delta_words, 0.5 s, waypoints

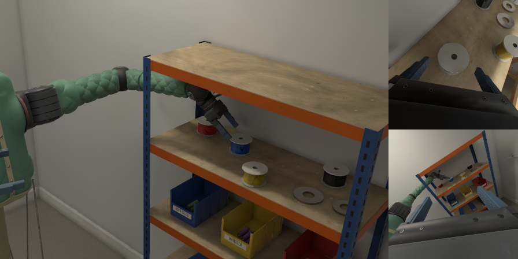R -424 601 1000, 80 7 59, 56 27 -79, 110. L 182 783 1659, 68 71 -21, -30 0 -96, 110. Camera 867, 2 43 90, 100 -5 0

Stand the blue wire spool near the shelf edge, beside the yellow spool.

R right 0 tipaway 0 L right 55 down 49 near 16 tipaway 0
